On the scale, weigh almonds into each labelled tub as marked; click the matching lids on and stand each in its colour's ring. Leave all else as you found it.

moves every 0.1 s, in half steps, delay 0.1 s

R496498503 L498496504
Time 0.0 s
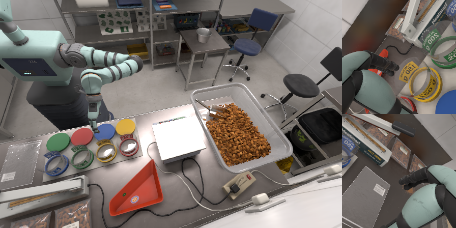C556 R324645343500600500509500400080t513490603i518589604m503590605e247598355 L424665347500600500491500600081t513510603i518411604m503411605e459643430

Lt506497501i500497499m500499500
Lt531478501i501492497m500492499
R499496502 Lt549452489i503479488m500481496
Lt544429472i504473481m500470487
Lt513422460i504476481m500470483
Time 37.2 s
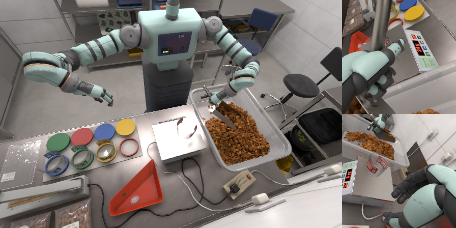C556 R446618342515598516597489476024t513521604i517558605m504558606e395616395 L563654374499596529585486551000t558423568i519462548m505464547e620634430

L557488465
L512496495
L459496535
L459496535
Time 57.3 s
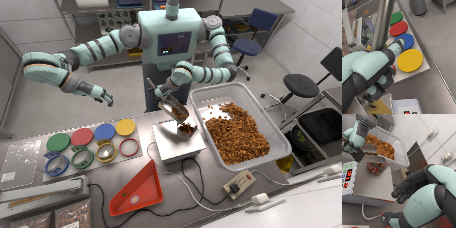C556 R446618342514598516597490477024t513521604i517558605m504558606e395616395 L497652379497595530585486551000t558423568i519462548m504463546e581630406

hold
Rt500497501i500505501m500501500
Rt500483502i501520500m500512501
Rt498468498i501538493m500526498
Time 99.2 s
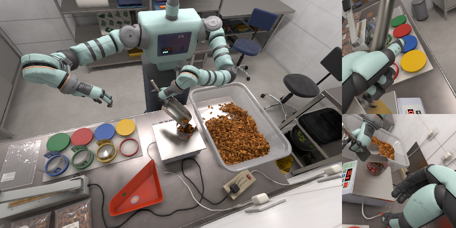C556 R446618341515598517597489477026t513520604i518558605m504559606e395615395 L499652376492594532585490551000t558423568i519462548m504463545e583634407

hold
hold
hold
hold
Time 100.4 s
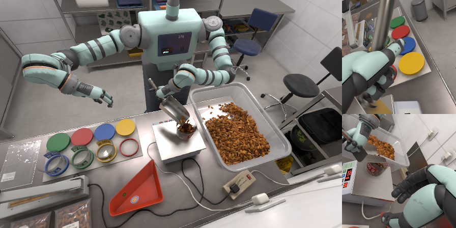C556 R446618341515598517597489477026t513520604i518558605m504559606e395615395 L496652378492594532586490551000t558423568i519462548m504463545e581634407

hold
hold
hold
hold
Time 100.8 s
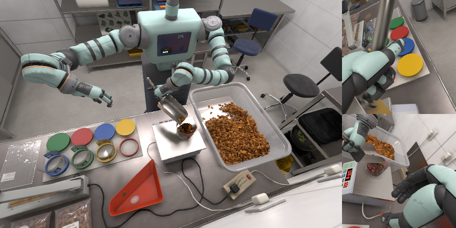C556 R446618341515598517597489477026t513520604i518558605m504559606e395615395 L495652379492594532585490551000t558423568i519462548m504463545e580634407

hold
L498510504490500485500
L498524504480500474500
L500530504476500469500
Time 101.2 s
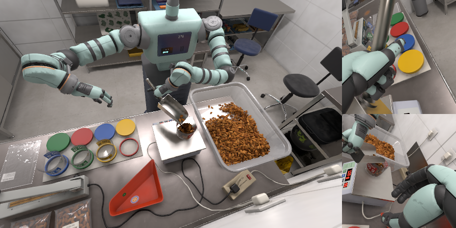C556 R446618341515598517597489477026t513520604i518558605m504559606e395615395 L495654379499596527585486551000t558423568i519462548m504463545e580633407

L502530505476500469500e479488493
L502528505475500471500
L507524504478498473500
L535510507486494484500
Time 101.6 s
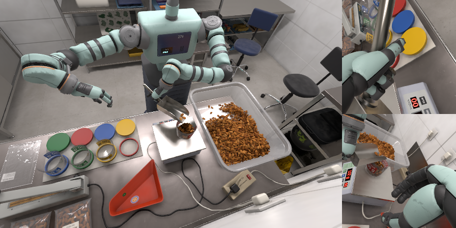C556 R445618341515598517597489477026t513520604i518558605m504559606e395615395 L496661379521597510580477555000t558423568i519462548m504463545e576630405

L565494510494490494500
L583486510498488499500
L585482511501488498500
L583482510501486498500e570492522
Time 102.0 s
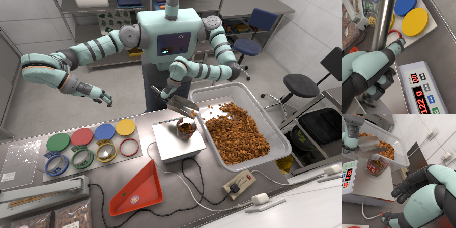C556 R446618341515598517597489477026t513520604i518558605m504559606e395615395 L510661380525596508575476562000t558423568i519462548m504463545e586627406

L580484511500486500500e567496527
L580484511501486498500e568494530
L583484510503488499500
L584484509502488501500
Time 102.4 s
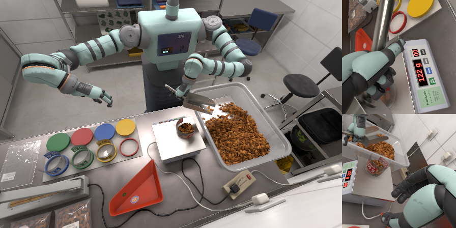C556 R445618341515597517597489477026t513520604i518558605m504559606e395615395 L528658382525596510568475569000t558423568i519462548m504463545e601626412

L587484508503486504500
L588484504503486506500
L589486502504488509500
L589486500503490511500e556512561
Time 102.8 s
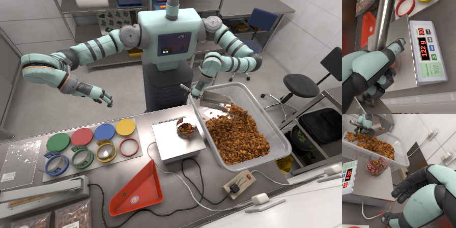C556 R446618341515598517597489477026t513520604i518558605m504559606e395615395 L544656383520597514562476575000t558423568i519462548m504463545e616624422

L589484500505488512500
L591486499505488512500
L590486498505488512500
L590486498505490512500
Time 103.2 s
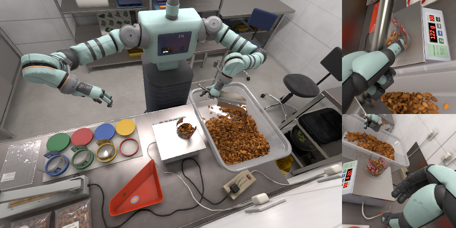C556 R446618341515598517597489477026t513520604i518558605m504559606e395615395 L566653382508598519557480580000t558423568i519462548m504463545e628626437

L585486498503490511500e527504551
L552490501501492507500e513504527
L517496502501498503500
hold
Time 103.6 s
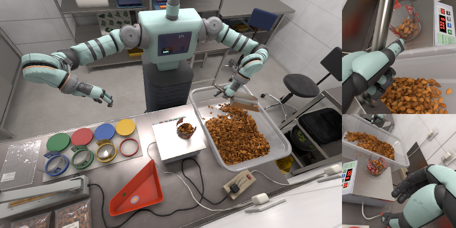C556 R446618341515598516597489477026t513520604i518558605m504559606e395615395 L580651382500598521554482583000t558423568i519462548m504463545e634626447

hold
hold
hold
hold
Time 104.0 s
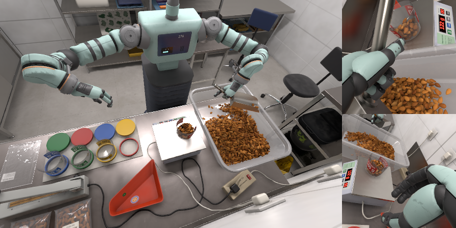C556 R446618341515598517597489477026t513520604i518558605m504559606e395615395 L579651381500598522554482582000t558423568i519462548m504463545e634626447

L499496502
hold
hold
hold
hold
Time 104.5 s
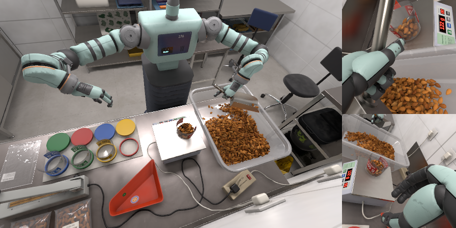C556 R446618341515598517597489477026t513520604i518558605m504559606e395615395 L579651381500598522554482582000t558423568i519462548m504463545e634626447

R504500505498502499500
R536514513493514496500
R570530522489524494500
R585536527488528493500
R590538527486530492500
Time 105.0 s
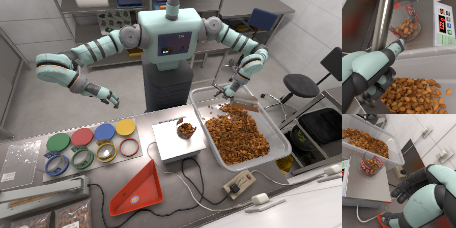C556 R453622343518598511594486468026t513520604i518559605m504559606e393620398 L579651381500598522554482582000t558423568i519462548m504463545e634626447

R591538526486530492500
R589538525486530492500e512548499
R589538525484530492500e520548492
R591538526485530490500e526546485
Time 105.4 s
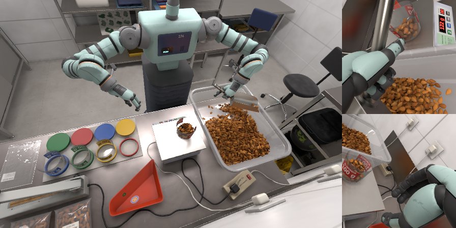C556 R473631347523597496584478450026t513520604i518559605m504559606e394630399 L579651381500598522554482582000t558423568i519462548m504463545e634626447

R590538527487528491500e538546475
R590538527486528492500e554552467
R591536526484530492500e570558463
R591538526484530492500e588568463
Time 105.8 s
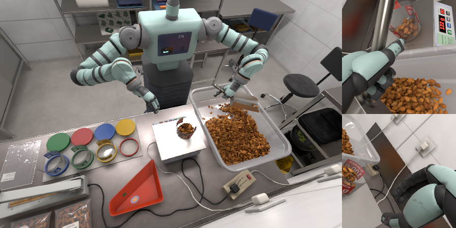C556 R490639351525595482571469437026t513520604i518559605m504559606e402640394 L579651381500598522554482582000t558423568i519462548m504463545e634626447

R591538526486528492500e606576468
R592536527486528492500
R591536526486530492500
R582534525486528492500
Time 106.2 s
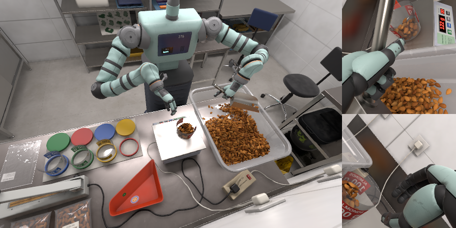C556 R512649356525590465551457426026t513520604i518559605m504559606e424656388 L579651381500598522554482582000t558423568i519462548m504463545e634626447

R550520517491516495500
R514504508
hold
L495496502
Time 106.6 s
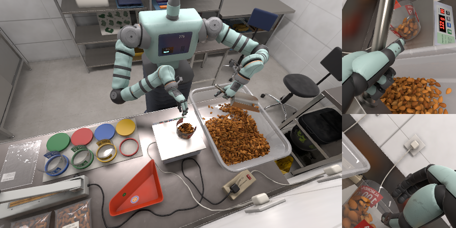C556 R524654359522587456540451423026t513520604i518559605m504559606e440665390 L580651382499598521554482582000t558423568i519462548m504463545e634626447

hold
hold
R498518504498500499500
R497540505
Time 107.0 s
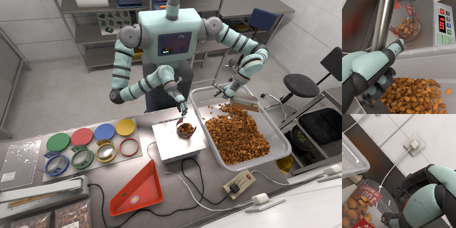C556 R524654359523587456540451423026t513520604i518559605m504559606e440665389 L579651381500598522554482582000t558423568i519462548m504463545e634626447

R495546504e473504513
R494544503e476502510
R496526503
hold
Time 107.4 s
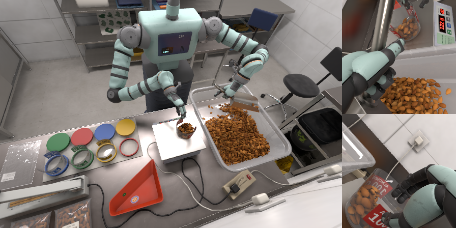C556 R523664359523586455539450423026t513520604i518559605m504559606e435666392 L580651382499598521554482582000t558423568i519462548m504463545e634626447

R499498502
hold
Rt500502500i500498500m500496499
Rt500504500i500496500m500494499
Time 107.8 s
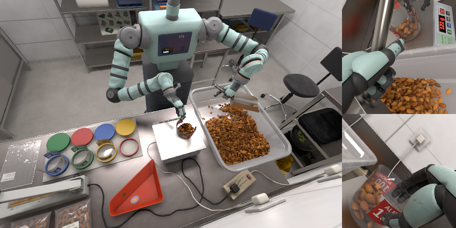C556 R523665359523586455540450423026t513520604i518559605m504559606e434667393 L580651381499598522554482582000t558423568i519462548m504463545e634626447

hold
Rt500504500i500496500m499500500
Rt500503500i500496500m500502500
Rt500503500i500496500
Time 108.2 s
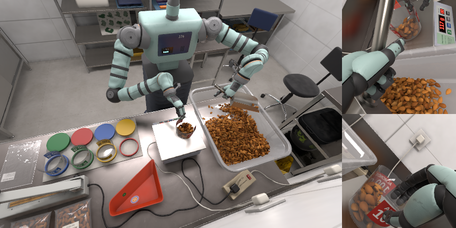C556 R523665359523587455540450423018t513524604i518555605m504554605e434667393 L579651382499598522554482582000t558423568i519462548m504463545e634626447

Rt500503500i500496500
Rt500503500
Rt500503500i500501500
Rt500503500
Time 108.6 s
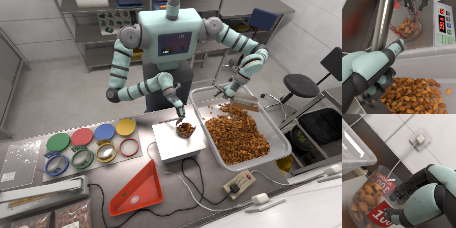C556 R523665359523587455540450423014t513527604i518551605m504556605e434667393 L580651382499598522554482582000t558423568i519462548m504463545e634626447

Rt500503500
Rt500503500
Rt500503500
Rt499503500
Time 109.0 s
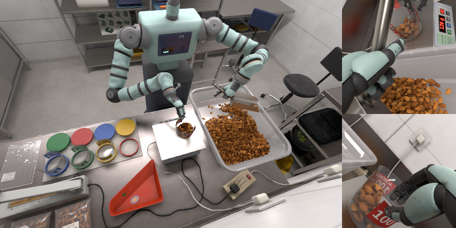C556 R523665359523587455540450423011t513530604i518553605m504556605e434667393 L580651382499598521554482582000t558423568i519462548m504463545e634626447

Rt499503500
Rt500503500
Rt500503500
Rt500503500
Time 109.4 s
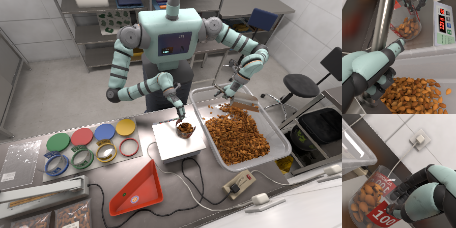C556 R523665359523587455540450423008t513534604i518553605m504556605e434667393 L580651382499598521554482582000t558423568i519462548m504463545e634626447

Rt500503499i500497499m500499500
Rt501510496i500491498m500496499
Rt502517492i499487496m500493498
Rt502518491i499487495m500493498
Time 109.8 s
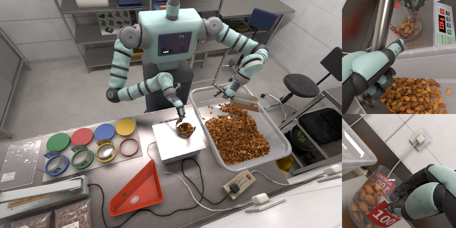C556 R523665359523587455540450423004t513537604i518551605m504555605e434667393 L580651382499598521554482582000t558423568i519462548m504463545e634626447

Ri499487495
hold
R499492502t503515493
R499476502m500495498
